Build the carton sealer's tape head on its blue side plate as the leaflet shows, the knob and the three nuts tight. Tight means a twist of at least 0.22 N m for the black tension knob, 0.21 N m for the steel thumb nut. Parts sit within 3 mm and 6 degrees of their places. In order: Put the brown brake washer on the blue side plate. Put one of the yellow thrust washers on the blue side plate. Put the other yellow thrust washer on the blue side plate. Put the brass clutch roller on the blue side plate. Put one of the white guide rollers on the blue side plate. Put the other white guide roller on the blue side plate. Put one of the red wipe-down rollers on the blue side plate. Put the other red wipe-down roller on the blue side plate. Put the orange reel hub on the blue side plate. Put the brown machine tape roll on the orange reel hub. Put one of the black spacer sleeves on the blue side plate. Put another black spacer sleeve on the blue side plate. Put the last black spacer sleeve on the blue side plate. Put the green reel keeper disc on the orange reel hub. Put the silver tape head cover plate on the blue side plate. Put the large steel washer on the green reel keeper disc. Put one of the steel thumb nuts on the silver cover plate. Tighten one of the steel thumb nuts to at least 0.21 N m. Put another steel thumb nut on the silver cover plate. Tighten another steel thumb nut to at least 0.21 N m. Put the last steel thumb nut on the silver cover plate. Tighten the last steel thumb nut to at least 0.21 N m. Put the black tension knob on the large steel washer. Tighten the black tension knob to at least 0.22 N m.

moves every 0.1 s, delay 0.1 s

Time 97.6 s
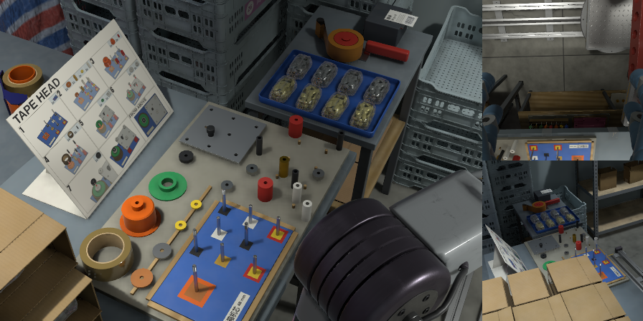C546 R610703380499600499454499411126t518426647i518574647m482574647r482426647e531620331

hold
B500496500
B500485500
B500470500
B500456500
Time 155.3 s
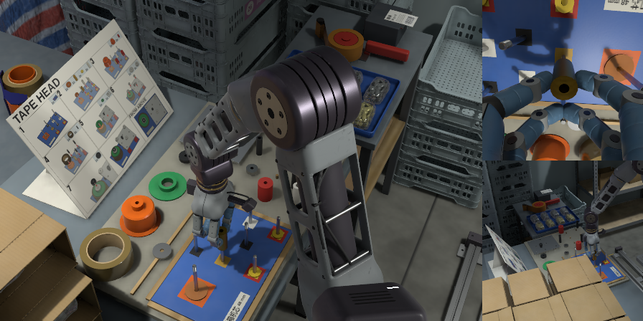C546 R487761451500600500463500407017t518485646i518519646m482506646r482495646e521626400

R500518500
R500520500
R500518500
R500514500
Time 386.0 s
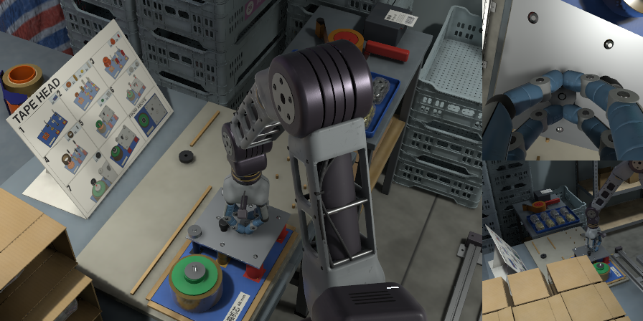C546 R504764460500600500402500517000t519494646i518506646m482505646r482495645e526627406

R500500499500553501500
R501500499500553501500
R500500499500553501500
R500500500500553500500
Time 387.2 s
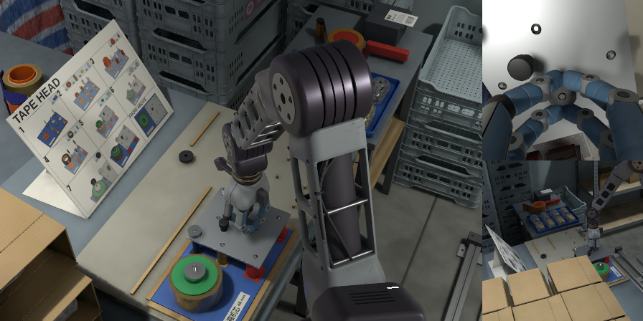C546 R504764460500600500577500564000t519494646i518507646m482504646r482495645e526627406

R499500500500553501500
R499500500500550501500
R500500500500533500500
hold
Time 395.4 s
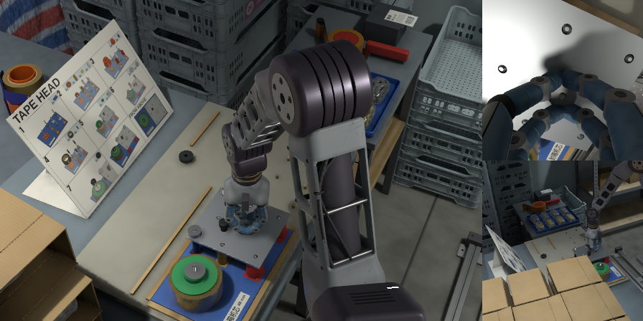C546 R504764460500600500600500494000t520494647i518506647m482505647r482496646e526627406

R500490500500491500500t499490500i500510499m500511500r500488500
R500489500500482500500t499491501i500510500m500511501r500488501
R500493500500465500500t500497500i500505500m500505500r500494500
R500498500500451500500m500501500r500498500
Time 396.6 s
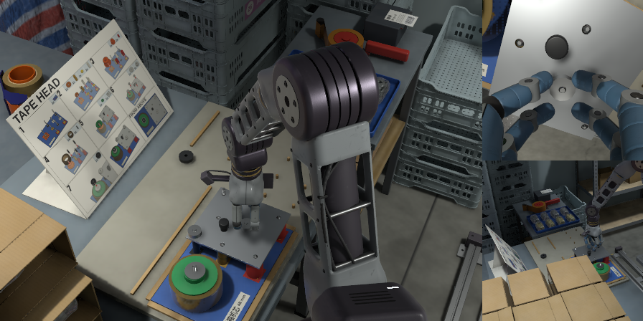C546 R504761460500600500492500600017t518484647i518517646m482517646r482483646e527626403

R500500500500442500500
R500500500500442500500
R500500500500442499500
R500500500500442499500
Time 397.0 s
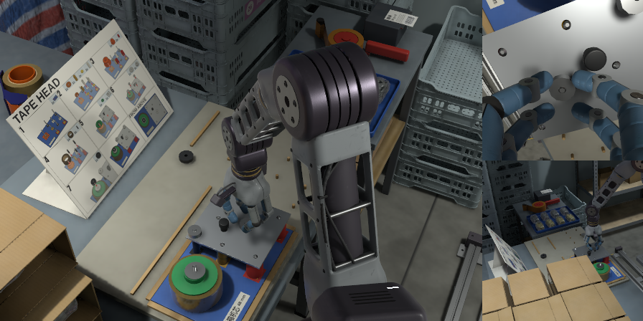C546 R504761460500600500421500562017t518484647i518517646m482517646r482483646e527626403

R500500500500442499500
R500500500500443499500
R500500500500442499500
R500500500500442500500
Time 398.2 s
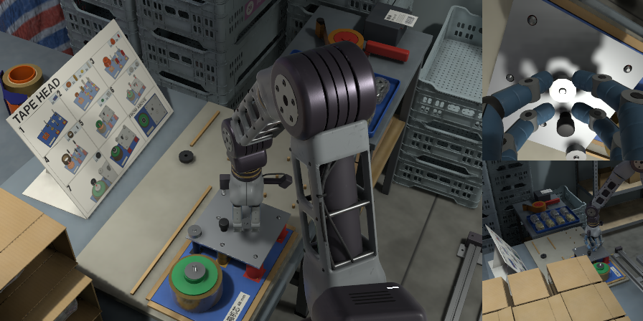C546 R504762460500600500504500400017t518484647i518517646m482517646r482483646e527626405

hold
R500502500500500500500
R500500500
hold
Rt500502500i500499500m500499500r500501500
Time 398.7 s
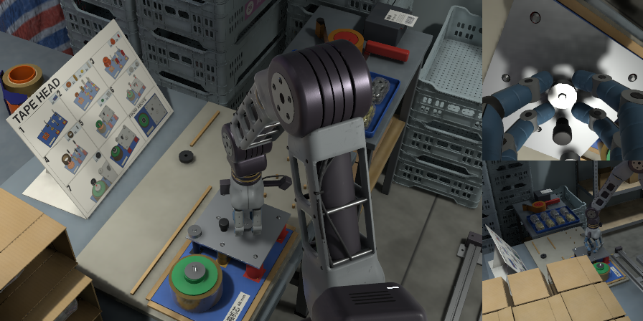C546 R504764460500600500509500400017t518484647i518517646m482517646r482483646e526627406

R500500500500501500500t500505500i500496500m500496500r500505500
R500500500500502500500t500505500
R500500500500503500500t500505500i500496500m500495500r500505500
R500500500500505500500t500505500i500496500m500495500r500505500
R500500500500506500500t500505500i500496500m500495500r500505500
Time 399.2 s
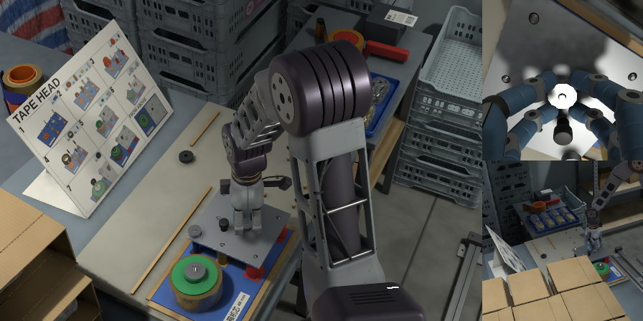C546 R504764460500600500506500400009t518488647i518514646m482513646r482488647e526627406

R500500500500509500500t500506500i500496501m500495500r500505500
R500500500500516500500i500496501m500495500r500506500
R500500500500525500500i500495500m500494500
R500500500500537500500m500497499r500503499
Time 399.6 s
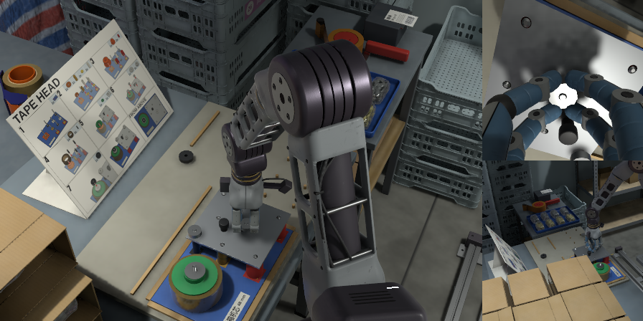C546 R504764460500600500491500400002t519492648i518510647m482509647r482491647e526627406

R500501500500547501500t500508496i500492496m500492496r500508496
R500501500500552501500t500512495i500486494m500486493r500514493
R500500500500553501500t500514493i500483491m500483491r500518491
R500500500500553500500i500484492
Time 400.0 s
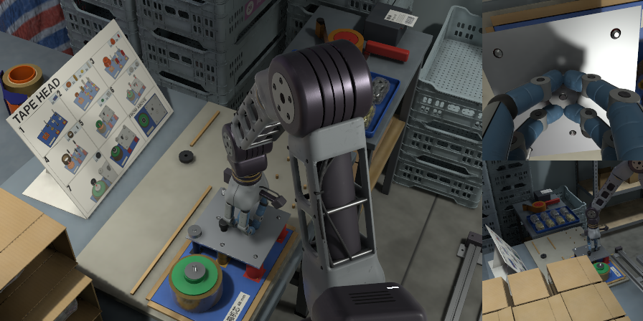C546 R504765460500600500436500424000t519494647i518508647m482508647r482493647e526627406

R500500500500553500500r500516492
R500499499500553501500m500485493r500514493
R500499499500553501500
R500499500500553501500
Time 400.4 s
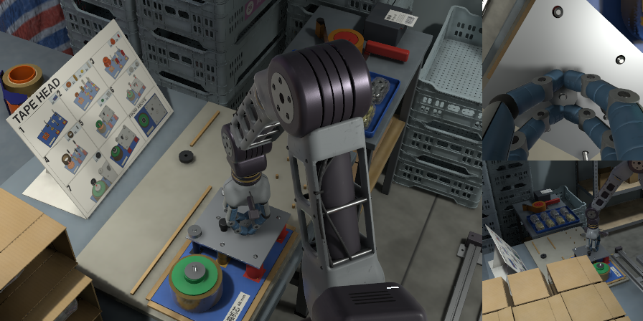C546 R504765460501600500402501479000t520495647i518507646m482506646r482496646e526627406

R500499500500553501500
R500499500500554501500
R499500500500554500500
R499500500500553500500
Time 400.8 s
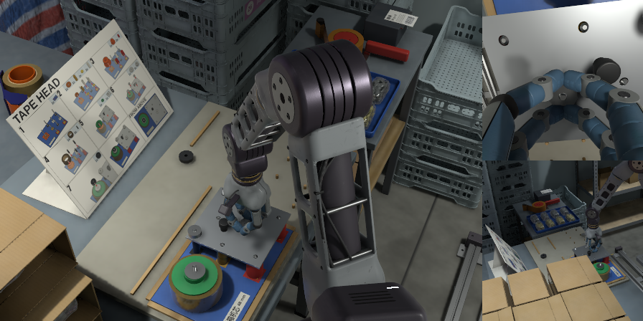C546 R504765460500600500420500560000t520495647i518507646m482505646r482496646e526627406

R499499500500553501500
R500499500500553501500
R500500500500553501500
R499500500500553501500
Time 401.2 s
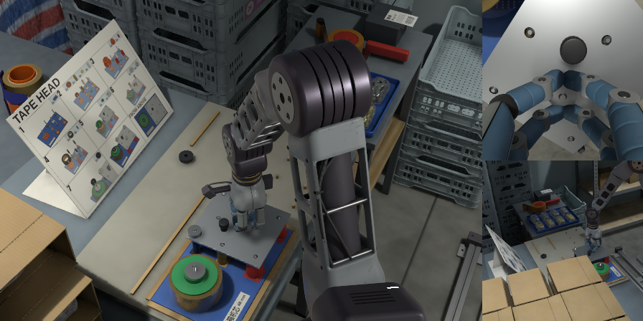C546 R504765460500600500474500597000t520495647i518507646m482505646r482496646e526627406

R499499500500554501500
R499499500500554500500
R500500500500553500500
R500500500500553501500
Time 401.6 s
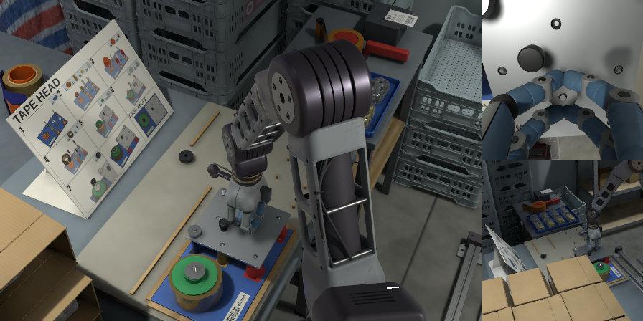C546 R504765460500600500556500583000t520495647i518507646m482505646r482496646e526627406

R500499500500553501500
R500499500500553500500
R500500501500550500500
R500500500500532500500
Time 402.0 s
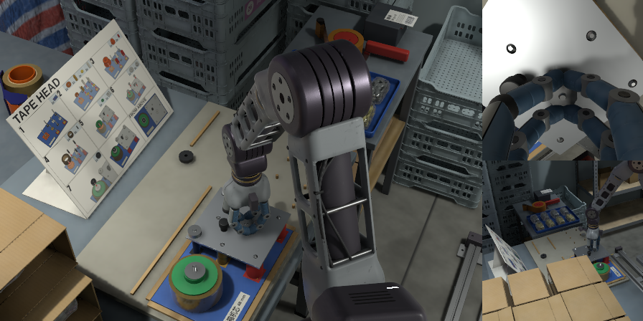C546 R504765460500600500598500522000t520495647i518507646m482505646r482496646e526627406

R500499500500513500500
hold
hold
hold
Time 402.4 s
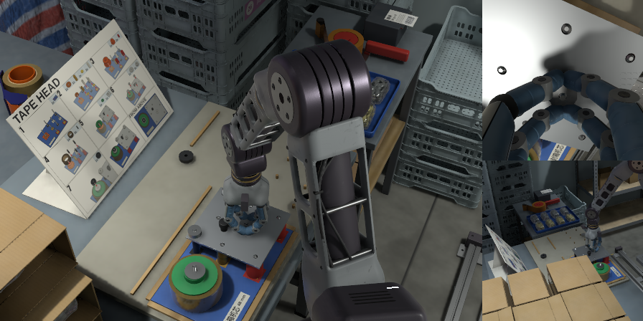C546 R504765460500600500600500493000t520495647i518507646m482505646r482496646e526627407

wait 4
R500498501500499500500t499509495i500487493m500489494r500511494
R500498501500498500500t499501498i500495497m500498498r500502498
R500496501t499491499i500505499m500508500r500491500
R500492500501498500500t499489500i500509500m500511501r500488501
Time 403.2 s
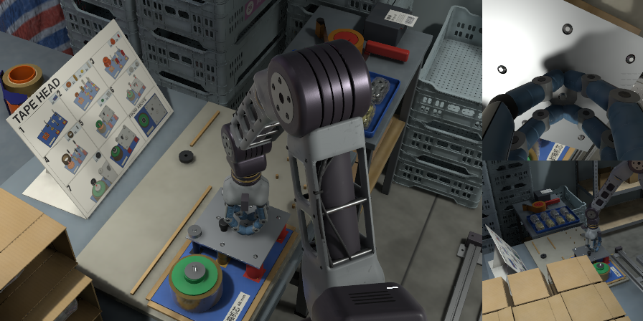C546 R504765460500600500600499495000t520495646i518508646m482505646r482495646e526627407

R500488500501491500500t499488501i500509501m500512501r500488501
R500489500500482500500t499494501i500507501r500491501
R500493500500466500500i500502500m500503500r500497500
R500498500500451500500t500501500
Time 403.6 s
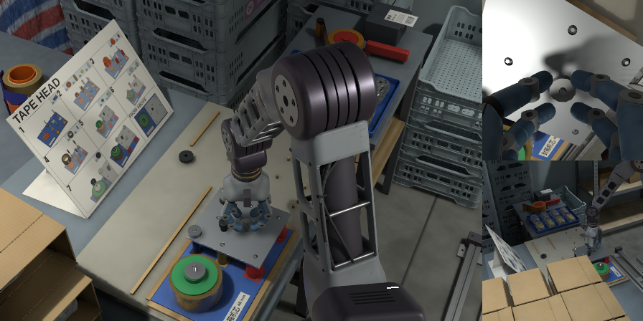C546 R504762460500600501600500503016t519484647i518516646m482516647r482484647e527626403

R500500499500444499500m500499500r500501500
R500501500500442499500r500501500
R500500500500442499500
R501500500500442499500
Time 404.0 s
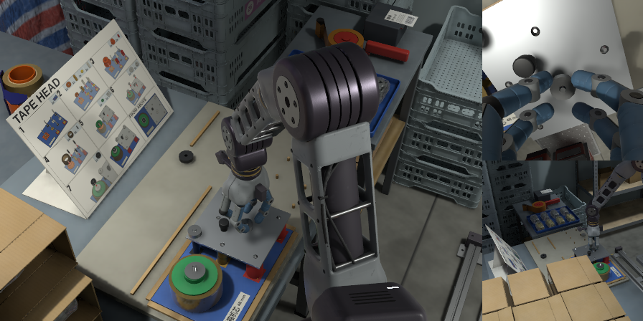C546 R504760460500600501568499573017t518484647i518517646m482517647r482483647e527625403

R500500500500442499500
R500500500500442499500
R500500500500442499500
R500500500500442500500
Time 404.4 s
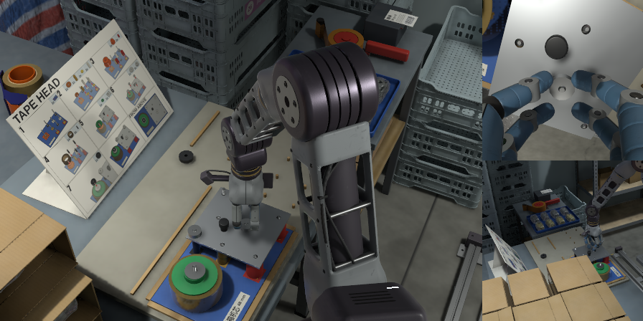C546 R504760460500600501492499600017t519484647i518517646m482517647r482483647e527626403

R500500500499442500500
R500500500500443499500
R500500500500443499500
R500500500500442499500
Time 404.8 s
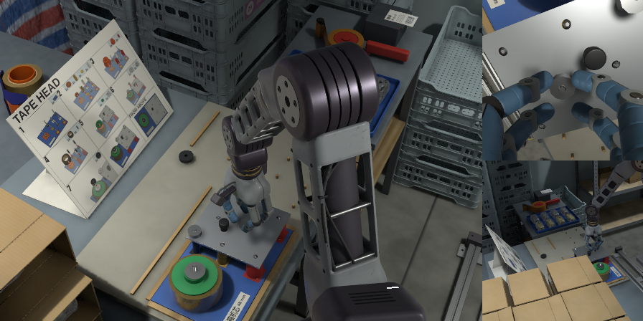C546 R504760460500600500422500562017t519484647i518517646m482517647r482483647e527626403

R500500500500442499500
R500500500500442500500
R500500500500442500500
R500500500500442499500
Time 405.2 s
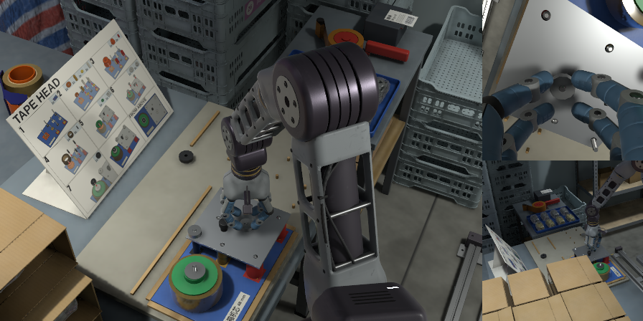C546 R504760460500600500401500484017t519484647i518516646m482517647r482483647e527626403

R500500500500442499500
R500500500500442499500
R500500500500442500500
R500501500500445500500
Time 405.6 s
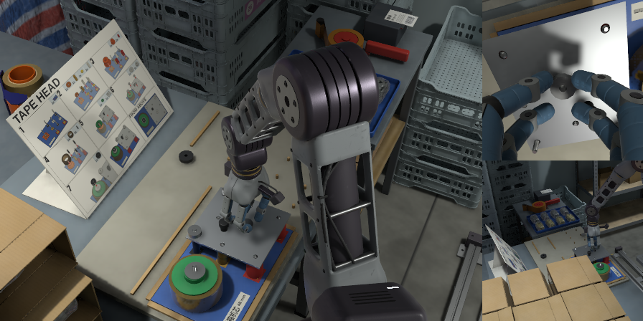C546 R504760460500600500445500417017t519484647i518516646m482517647r482483647e527626403

R500504500500457500500
R500508500501471500500
R500509500501486500500
R500508500500495500500
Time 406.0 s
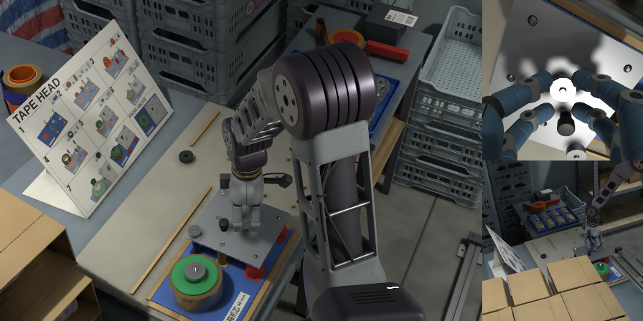C546 R504762460500600500504500400017t519484647i518516646m482517647r482483647e527626404

R500505500
hold
hold
hold
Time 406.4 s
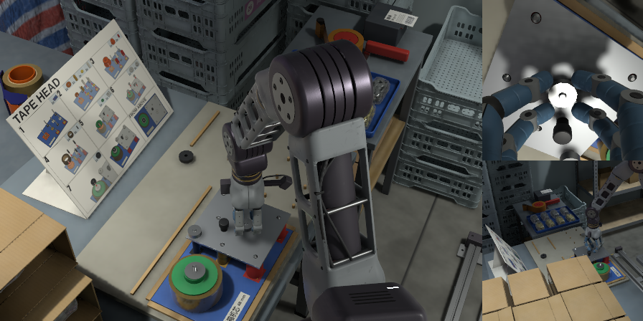C546 R504764460500600500509500400017t519484647i518516646m482517647r482483647e526627406

R500500500500502500500t500504500i500498500m500497500r500503500
R500500500500503500500t500505500i500496500m500495500r500505500
R500500500500503500500t500505500r500505500
R500500500500504500500t500505500i500496500m500495500r500505500
R500500500500506500500t500505500i500496500m500495500r500505500
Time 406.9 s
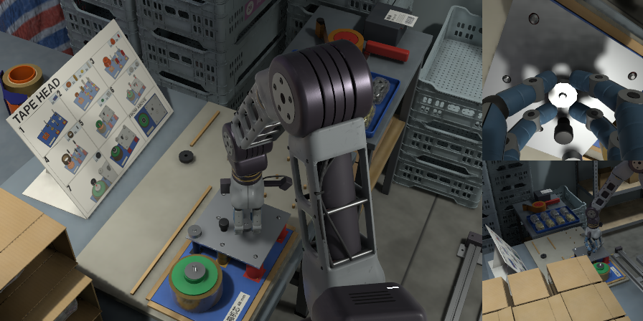C546 R504764460500600500506500400011t519487647i518514646m482514647r482486647e526627406

R500500500500509500500t500505500i500496501m500495500r500505500
R500500500500516500500t500505500i500496501m500494500r500505500
R500501500500525500500i500495500m500494499r500506499
R500501500500537500500i500494499m500494499
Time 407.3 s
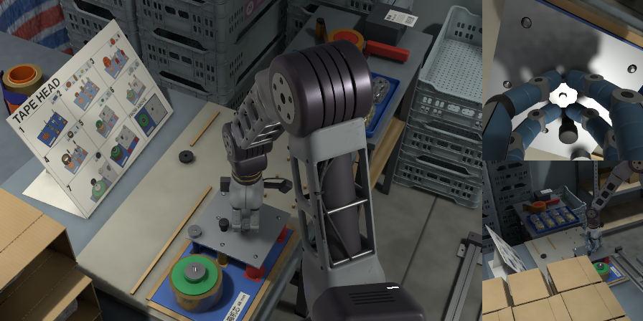C546 R504764460500600500491500400002t519492647i518510647m482510647r482491647e526627406

R500501500500547500500t500506497i500493497m500492496r500508497
R500501500500552500500t500510495i500487494m500486493r500513494
R500501500500553501500t500513494i500483492m500482491r500517492
R500500500500553501500t499512494
